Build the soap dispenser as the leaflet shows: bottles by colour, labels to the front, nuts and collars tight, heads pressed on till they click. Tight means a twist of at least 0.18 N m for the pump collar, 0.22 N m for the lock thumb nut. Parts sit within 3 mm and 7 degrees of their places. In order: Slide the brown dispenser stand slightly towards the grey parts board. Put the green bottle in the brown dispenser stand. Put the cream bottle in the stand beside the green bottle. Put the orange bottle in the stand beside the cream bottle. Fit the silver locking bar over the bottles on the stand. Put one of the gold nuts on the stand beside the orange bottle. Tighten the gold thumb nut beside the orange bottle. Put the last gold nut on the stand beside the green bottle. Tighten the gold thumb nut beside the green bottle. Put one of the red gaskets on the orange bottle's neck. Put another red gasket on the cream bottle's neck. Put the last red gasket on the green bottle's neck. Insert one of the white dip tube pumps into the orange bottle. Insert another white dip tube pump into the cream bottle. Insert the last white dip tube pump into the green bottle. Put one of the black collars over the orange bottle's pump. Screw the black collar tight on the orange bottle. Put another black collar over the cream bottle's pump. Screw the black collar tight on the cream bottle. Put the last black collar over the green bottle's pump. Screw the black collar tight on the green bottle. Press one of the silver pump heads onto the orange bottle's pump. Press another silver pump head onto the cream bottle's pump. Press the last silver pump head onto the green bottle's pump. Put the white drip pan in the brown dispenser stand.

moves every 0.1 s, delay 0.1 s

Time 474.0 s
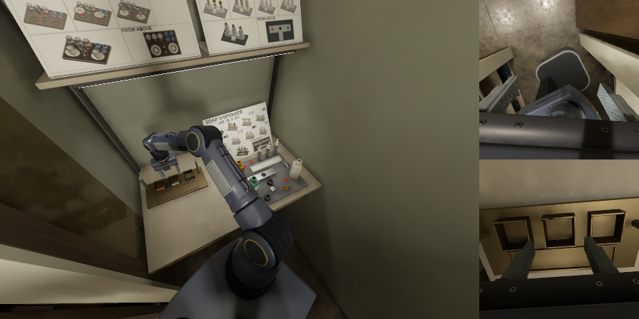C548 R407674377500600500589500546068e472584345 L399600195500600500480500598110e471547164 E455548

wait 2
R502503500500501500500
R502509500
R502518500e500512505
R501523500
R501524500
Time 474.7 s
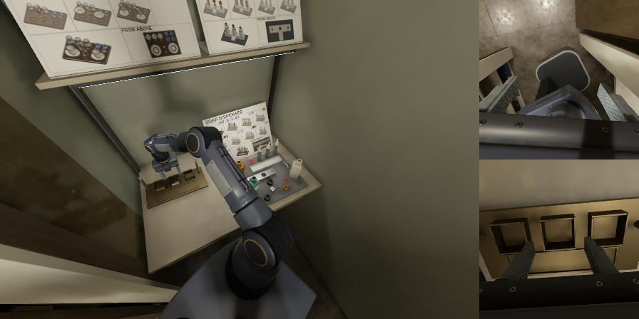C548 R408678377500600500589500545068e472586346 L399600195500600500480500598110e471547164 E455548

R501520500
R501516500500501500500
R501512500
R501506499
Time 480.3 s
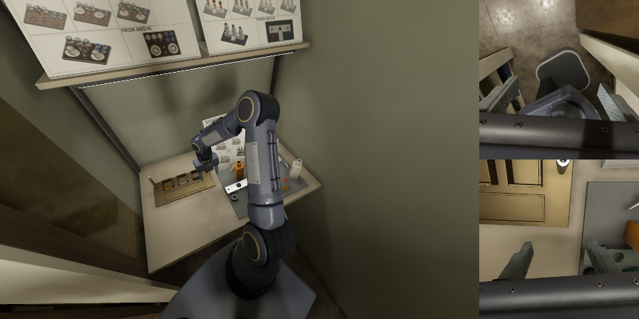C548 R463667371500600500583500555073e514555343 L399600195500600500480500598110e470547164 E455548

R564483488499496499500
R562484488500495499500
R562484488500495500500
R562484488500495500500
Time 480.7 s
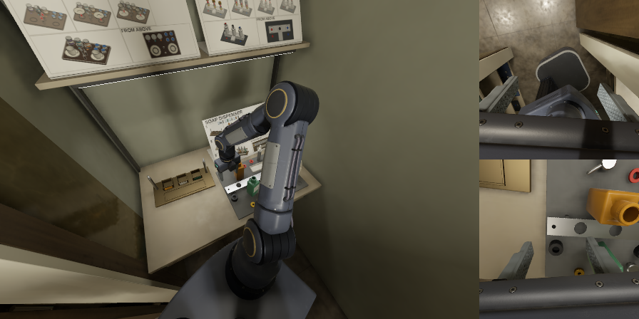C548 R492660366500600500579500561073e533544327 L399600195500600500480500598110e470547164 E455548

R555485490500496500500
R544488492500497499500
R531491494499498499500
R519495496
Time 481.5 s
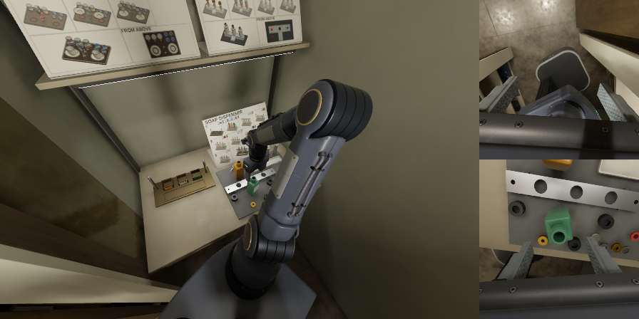C548 R516653362500600500575500566073e539538313 L399600195500600500480500598110e470547164 E455548

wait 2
R499500500
R499501501
hold
R500500500
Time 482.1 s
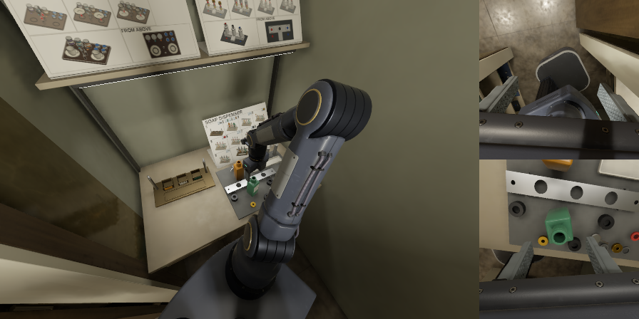C548 R516654363500600500575500566073e539539314 L399600195500600500480500598110e470547164 E455548

hold
R500500499
R500504499500496500500
R500509499500493500500
R501519499499494500500
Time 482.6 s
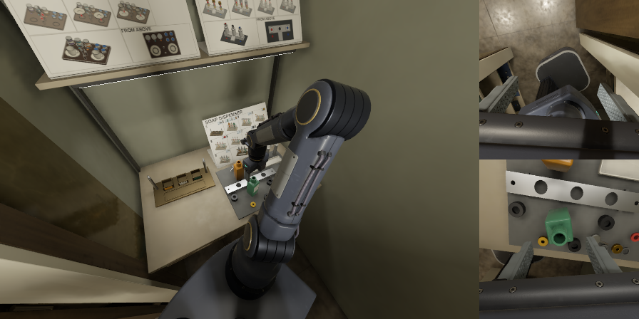C548 R516654363500600500574500567073e539539314 L399600195500600500480500598110e470547164 E455548

R501527500
R501531500500499500500
R500530499
R500523499
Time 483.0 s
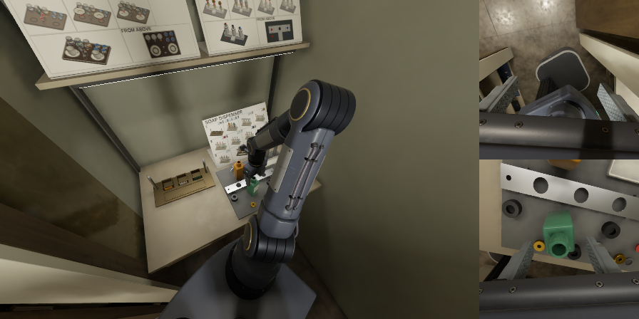C548 R516664363500600499570501571073e538542322 L399600195500600500480500598110e470547164 E455548

R500515499
R500507500
hold
hold
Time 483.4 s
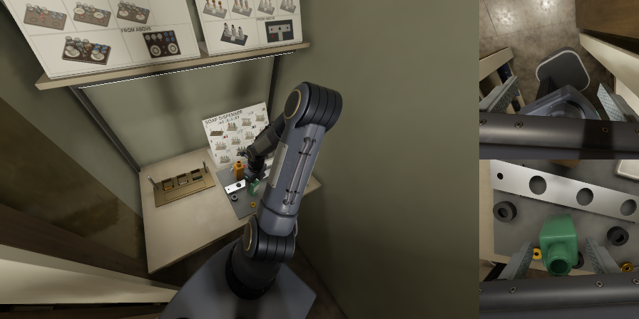C548 R516672362500600500570500571073e537546328 L399600195500600500480500598110e470547164 E455548

R500499500500500500460
R500499499500500500460
R500499499500500500460
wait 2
R500500500500500500460
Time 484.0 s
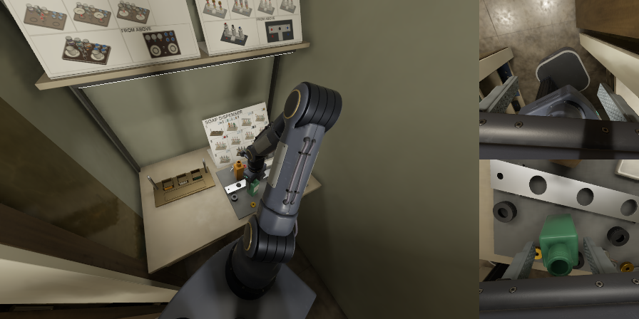C548 R516671362500600500570500571059e537546328 L399600195500600500480500598110e470547164 E455548

R500500500500500500460
R500500500500500500490
R500500500500500500490
R500500500500500500490
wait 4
R500494500
R500488500
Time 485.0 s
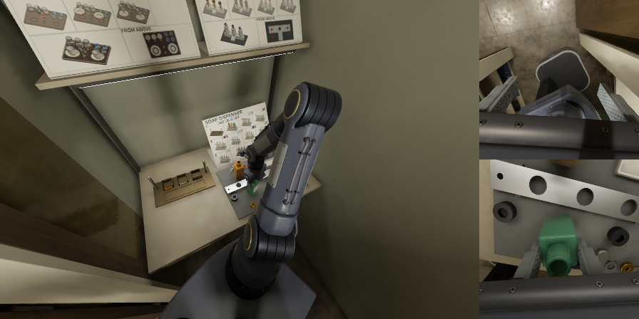C548 R516671362500600500570500571046e537546328 L399600195500600500480500598110e470547164 E455548

R499483500
R496482500500501500500
R485486501500502500500
R472492502500503500500
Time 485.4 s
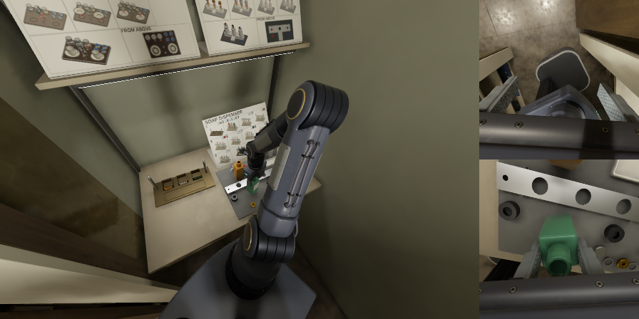C548 R516666362500600500570500571046e538543324 L399600195500600500480500598110e470547164 E455548

R456495503500505500500
R446494505500506500500e485507517
R439494507500507500500e480510521
R436495509500508500500e474512523
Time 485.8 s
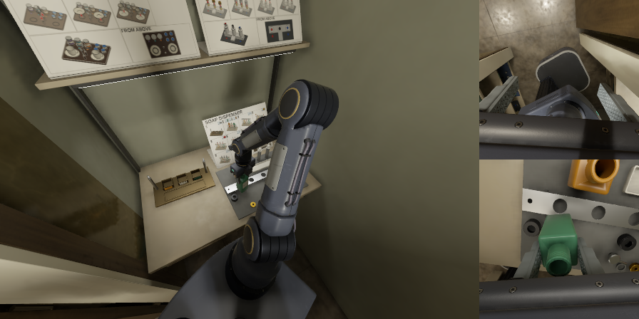C548 R500663364500600500575500567046e533544327 L399600195500600500480500598110e470547164 E455548

R435495512501508500500e469514523
R436494516501508500500e466515523
R437494522500508501500
R440494526500507501500
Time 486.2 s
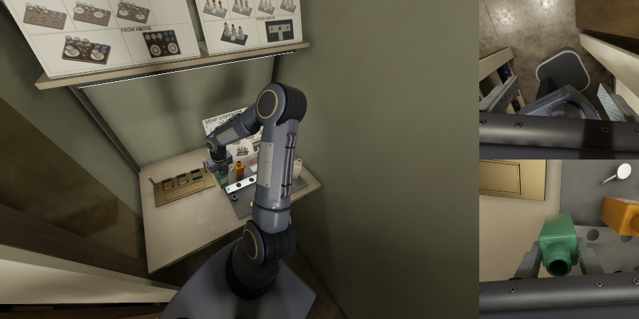C548 R473661368501600500582499558046e521550337 L399600195500600500480500598110e470547164 E455548

R443495530500507501500
R445494532501507501500
R453495529501507500500
R461495524501506500500
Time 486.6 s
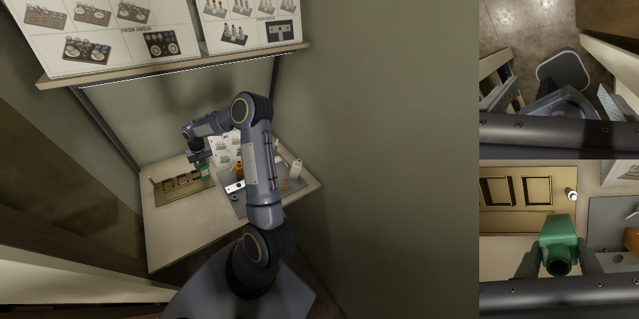C548 R449659380500600499587500549046e505559345 L399600195500600500480500598110e471547164 E455548

R473497517
R483497511501502501500
R493498505
hold
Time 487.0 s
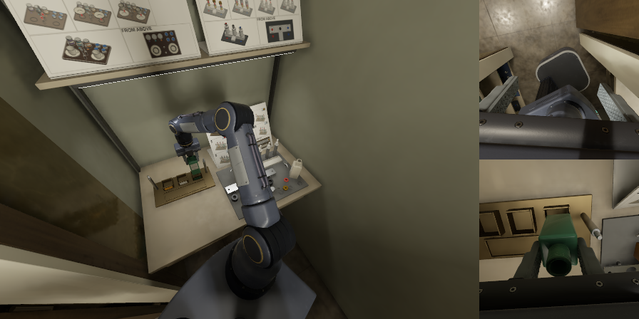C548 R436658387500600500590500543046e495567348 L399600195500600500480500598110e471547163 E455548

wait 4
R501498499
hold
hold
hold
R501504498499501500500
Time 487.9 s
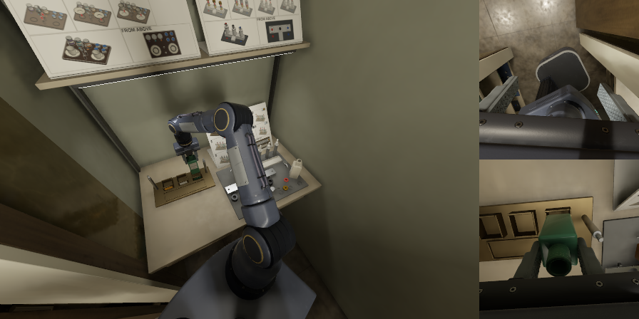C548 R436658388500600500590500543046e495567348 L399600195500600500480500598110e471547164 E455548

R502510498
R502514498499501500500
R501513499
R500510499
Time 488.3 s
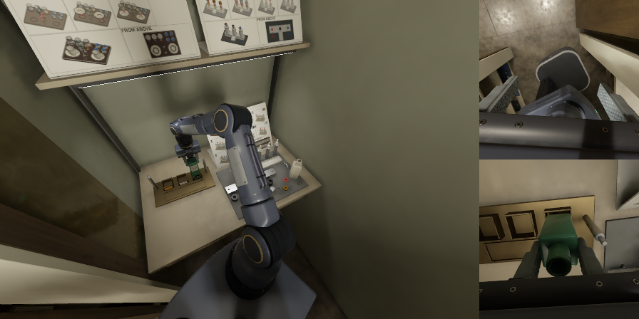C548 R436663387500600499591500542046e494568348 L399600195500600500480500598110e471547164 E455548

R501508499
R501510499
R501513499
R501511499
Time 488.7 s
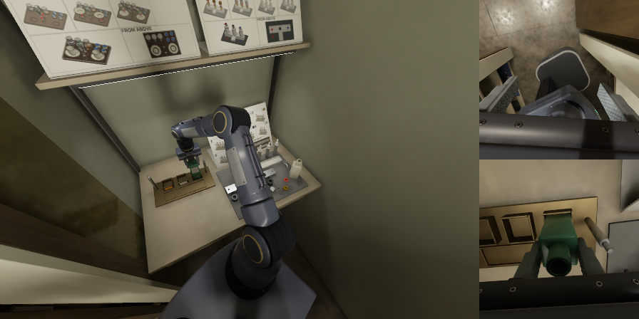C548 R436667387500600499591500542046e493570350 L399600195500600500480500598110e471547164 E455548

R501507499
R501503499
hold
hold
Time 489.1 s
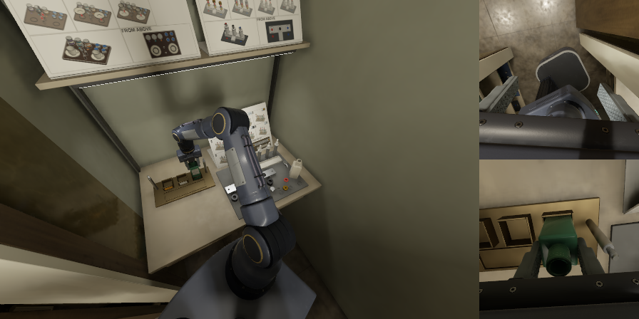C548 R436670387500600499591500542046e493572350 L399600195500600500480500598110e471547164 E455548

R501501499500500499514
hold
hold
hold
hold
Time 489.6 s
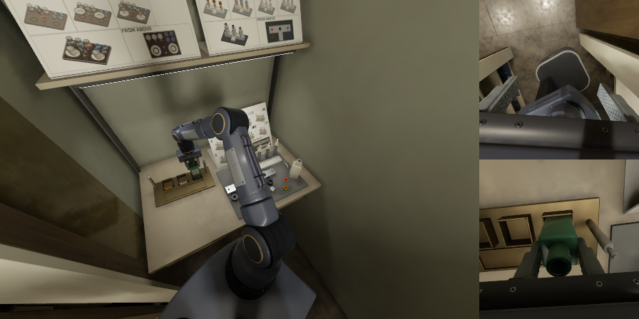C548 R436670387501600499591500542057e492572350 L399600195500600500480500598110e471547164 E455548

hold
R501498499
R500493499
R500486499
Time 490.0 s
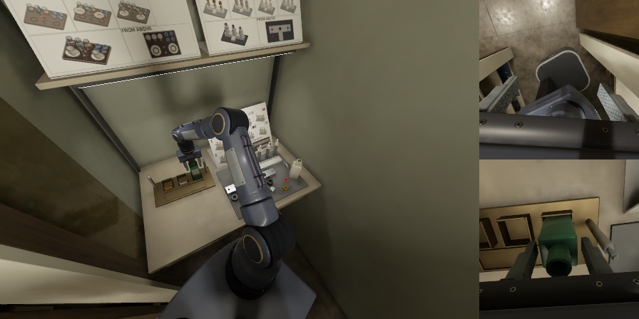C548 R436670387501600499591500542060e492572350 L399600195500600500480500598110e471547164 E455548

R500474500
R501467500e509488495
R502468500
R506475500499501500500
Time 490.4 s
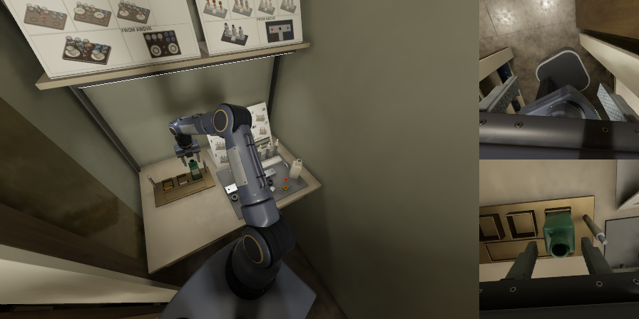C548 R436660387501600499591500542060e494568349 L399600195500600500480500598110e471547164 E455548

R517482499499503500500
R531488500500505500512
R547492500501507500500
R558495500500508500500
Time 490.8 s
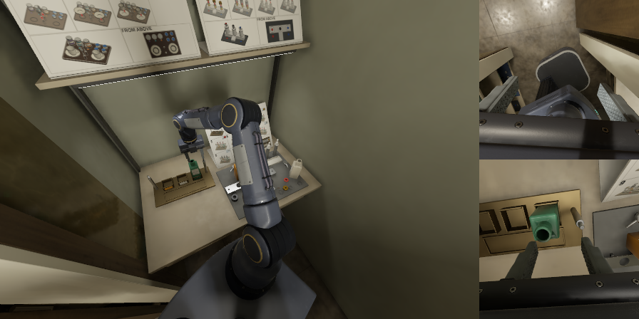C548 R447653387501600499593500536060e504561345 L399600195500600500480500598110e471547164 E455548

R565497500500509500500
R567498500500510500500
R568499500500510500500
R567499500500509500500
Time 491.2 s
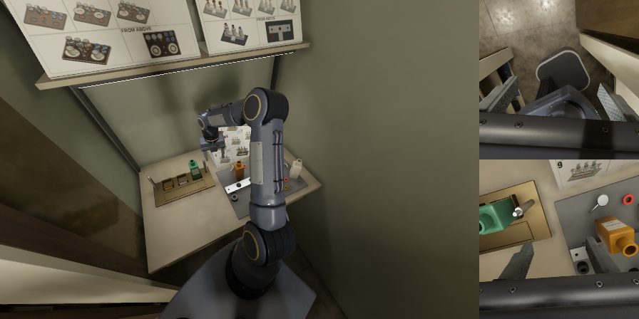C548 R474652388500600499597500524072e519553340 L399600195500600500480500598110e470547164 E455548

R567500500500509500500
R566500500500510500500
R565500500500510500500
R567500500500510499500
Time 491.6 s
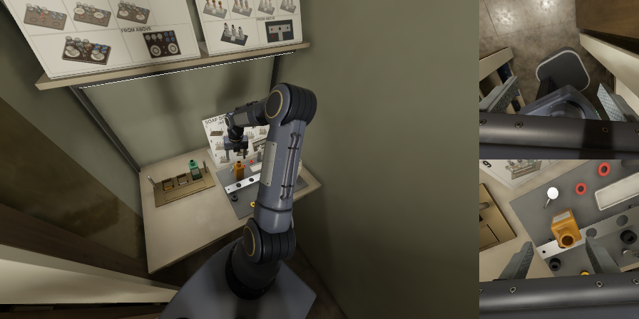C548 R498653389500600500599500512072e528549335 L399600195500600500480500598110e470547164 E455548

R566500501500509499500
R565500500500509500500
R567500500500510500500
R567500500500510500500
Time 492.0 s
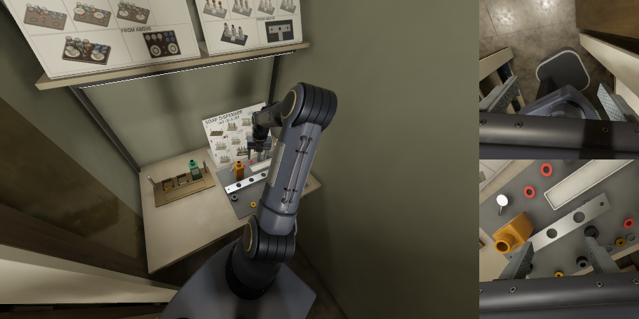C548 R525653390500600500600500499072e536547330 L399600195500600500480500598110e470547164 E455548

R567500501500510500500
R567500501500510499500
R567500500500510499500e517508501
R564500500500509500500
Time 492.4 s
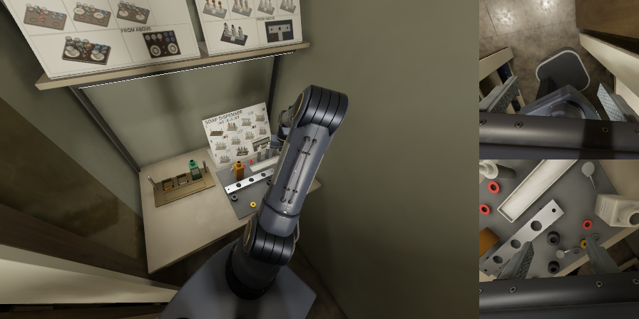C548 R552653391500600499599500484072e542548329 L399600195500600500480500598110e470547164 E455548

R557500500501508500500
R548500500501507499500
R533500499500505499500
R520499500
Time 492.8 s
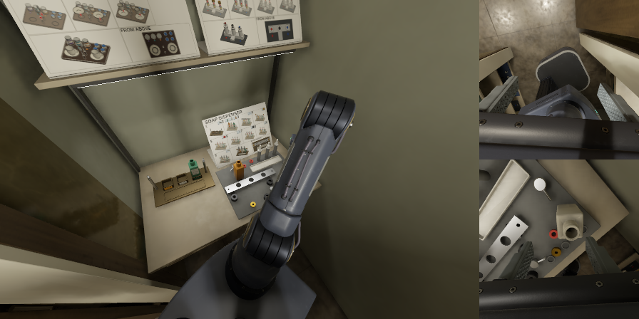C548 R575653391500600500596500473072e549552331 L399600195500600500480500598110e470547164 E455548

R509499500500501500500
hold
hold
hold
hold
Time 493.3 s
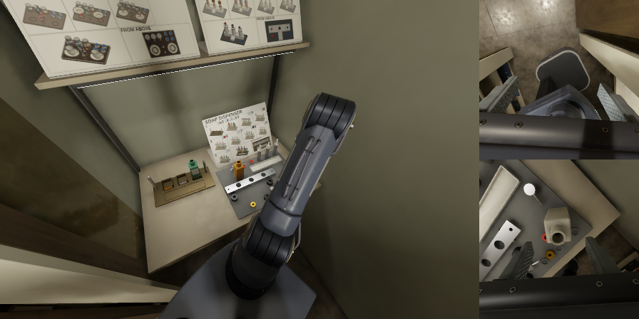C548 R578653391500600500596500472072e550553331 L399600195500600500480500598110e470547164 E455548

hold
R498499499
hold
hold
hold
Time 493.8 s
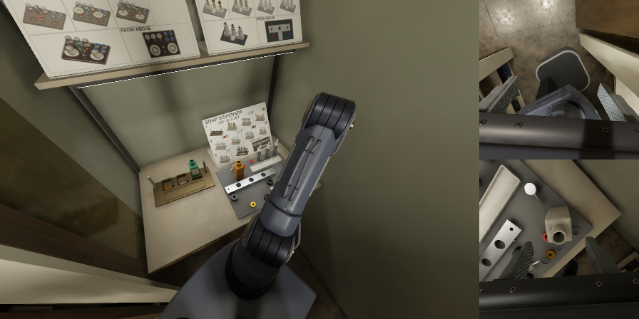C548 R577653391500600500596500472072e550553331 L399600195500600500480500598110e470547164 E455548

R500506500
R500513501501499500500
R500522500
R500528500
R500531499
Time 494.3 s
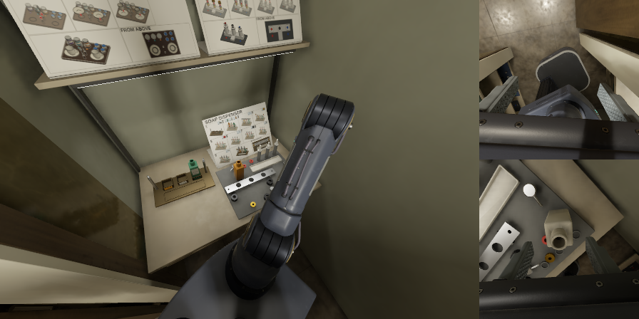C548 R577658392500600500596500473072e551555333 L399600195500600500480500598110e470547164 E455548

R499529499
R499522499
R500514499
R500507499
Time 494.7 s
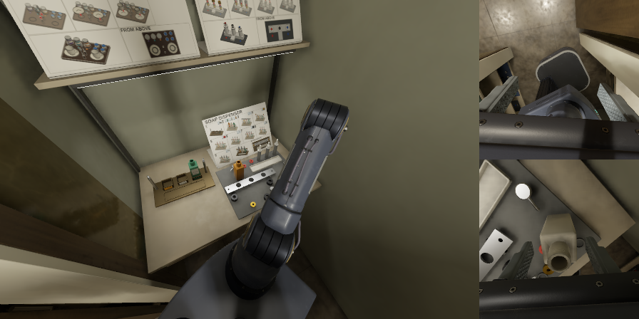C548 R577670392500600500596500473072e553560338 L399600195500600500480500598110e470547164 E455548

hold
hold
R500499499500500499460
R500499499500500500460
R500499500500500500460
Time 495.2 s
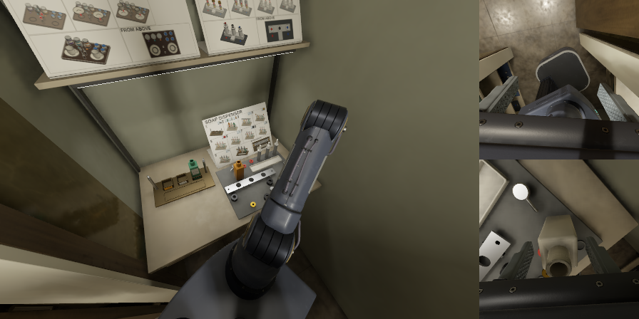C548 R577672392500600500596500473072e553561339 L399600195500600500480500598110e470547164 E455548

hold
hold
R499499499500500500460
R499499499500500500460
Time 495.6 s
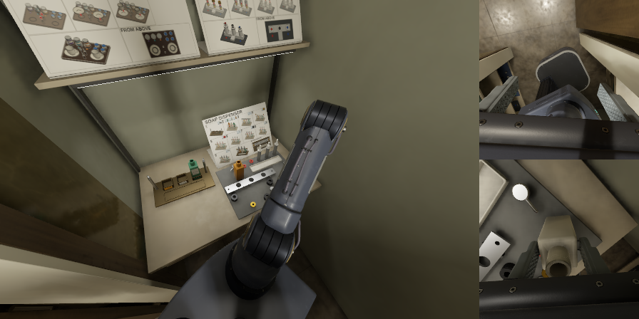C548 R577672392500600500596500473048e553561339 L399600195500600500480500598110e470547164 E455548

R499499499500500500490
R500499499500500500490
R500499499500500500490
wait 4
R499493499
R499487499
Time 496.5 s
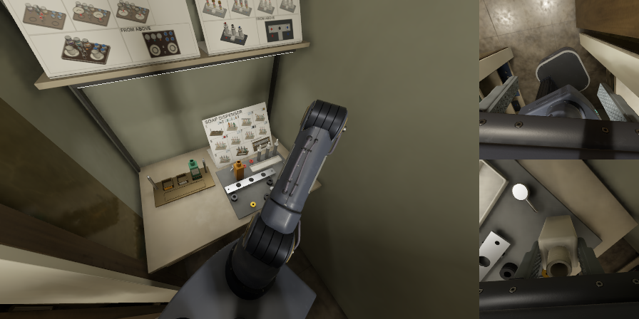C548 R577672392500600500596500473046e553561339 L399600195500600500480500598110e470547164 E455548

R499481499
R496480498500498500500
R487484494500494500500
R476488489500490500500
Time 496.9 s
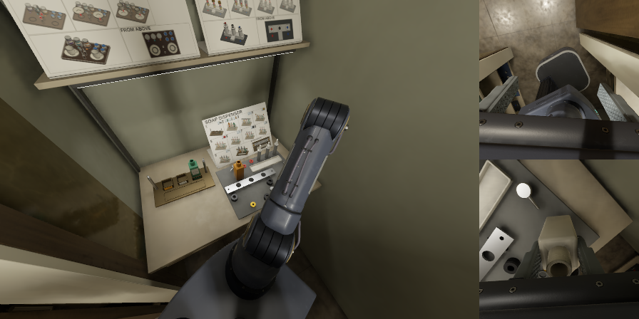C548 R577666391500600500596500474046e551558336 L399600195500600500480500598110e470547164 E455548

R463492483500485500500
R453493479500481500500
R447494476500479500500
R445494475499478500500
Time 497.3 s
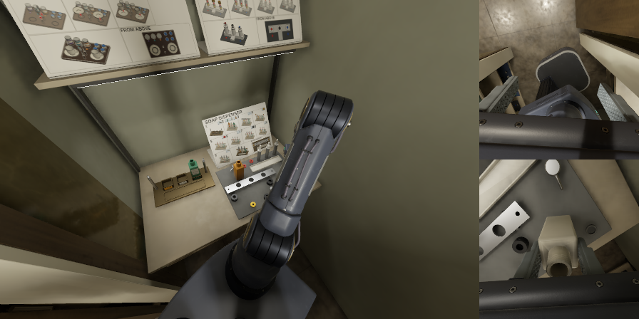C548 R561662384501600501600499497046e545548328 L399600195500600500480500598110e470547164 E455548

R445496475499477501500
R445497475500477501500
R445497475500477501500
R444497474500477500500
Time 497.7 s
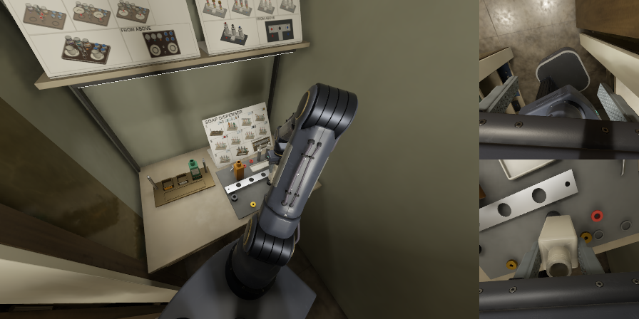C548 R542661375500600500597500525046e542544323 L399600195500600500480500598110e470547164 E455548

R445497475499477500500
R445498476500477500500
R445498477500477500500
R445498478500477501500
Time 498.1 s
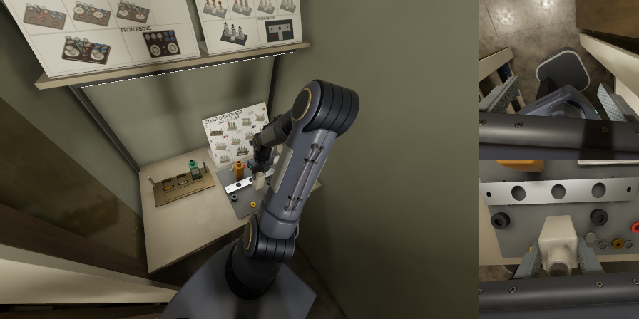C548 R519660365501600500584499555046e539541319 L399600195500600500480500598110e470547164 E455548

R444498480499477501500e493503511
R444498482499477500500
R443499485500476500500
R441499487500475501500
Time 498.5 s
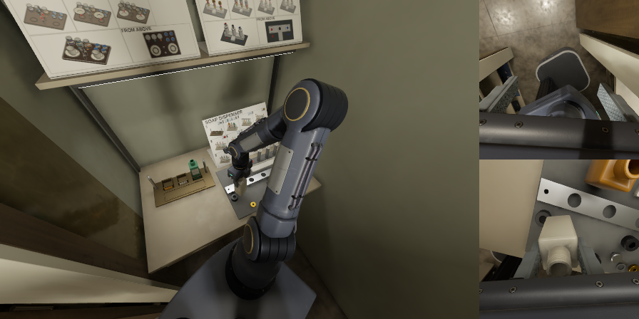C548 R497660356501600500562500579046e535542323 L399600195500600500480500598110e470547164 E455548

R441498491500476501500
R442498495500477500500
R442498501500476500500
R442498506500476501500
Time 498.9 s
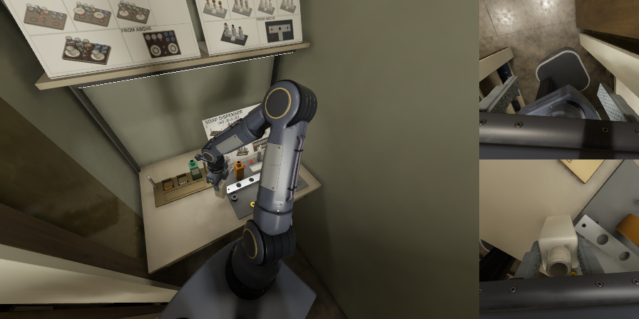C548 R473660352501600500531500595046e525547332 L399600195500600500480500598110e470547164 E455548

R444498513500477501500
R446498519500479501500
R448498528500480501500e469530524
R450498534500480501500e469533523
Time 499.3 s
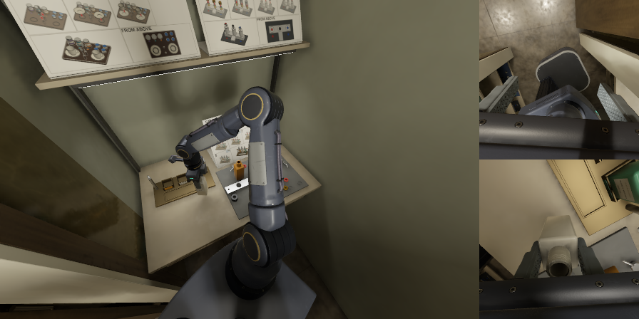C548 R449659356500600500499500600046e511555342 L399600195500600500480500598110e470547164 E455548

R452498537500481501500e467534520
R454498535501482501500e465533515
R458499533501484500500
R466499527501486500500
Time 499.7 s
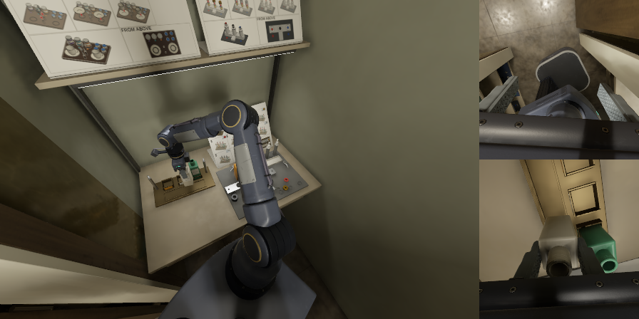C548 R429659370500600499472501596046e498569350 L399600195500600500480500598110e471547164 E455548

R476498519501490501500
R486497511501494501500
R494497505
hold
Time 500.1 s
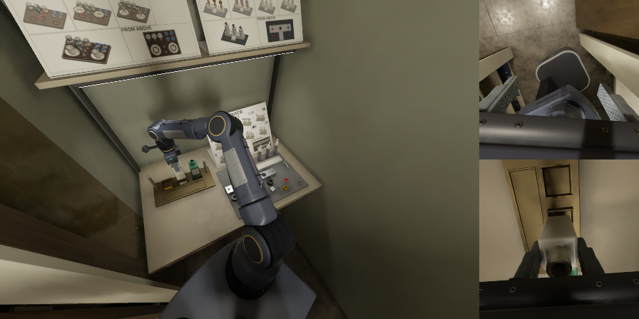C548 R418659379500600500457500590046e488578352 L399600195500600500480500598110e471547163 E455548

hold
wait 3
R503499499
hold
hold
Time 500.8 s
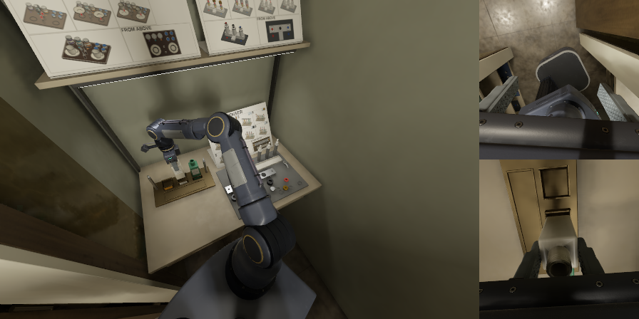C548 R418659379500600500457500590046e488578352 L399600195500600500480500598110e471547164 E455548

hold
R501504499
R501510499500499500500
R501513500
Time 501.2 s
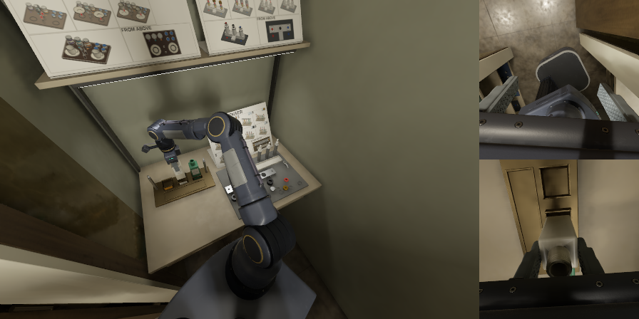C548 R418660379500600500457500590046e488578352 L399600195500600500480500598110e471547164 E455548

R501512500
R501509500
R501508499
R501510499
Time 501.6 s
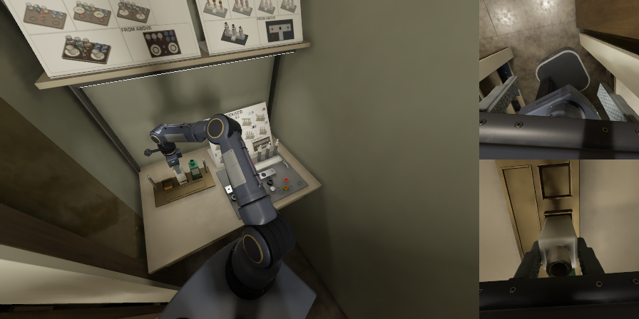C548 R418665379500600500456500590046e487581353 L399600195500600500480500598110e471547164 E455548

R501512499
R501510500
R501507500
hold
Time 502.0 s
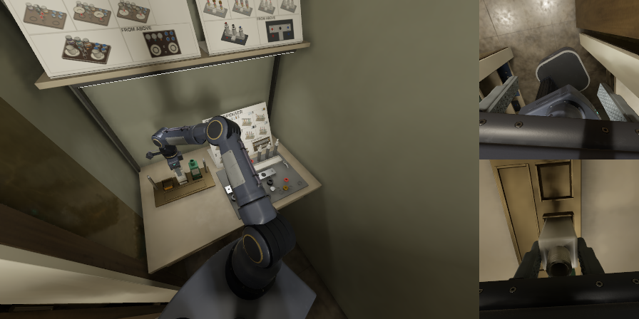C548 R418670379500600500456500590046e486583353 L399600195500600500480500598110e471547164 E455548

hold
hold
R501501499500500500514
hold
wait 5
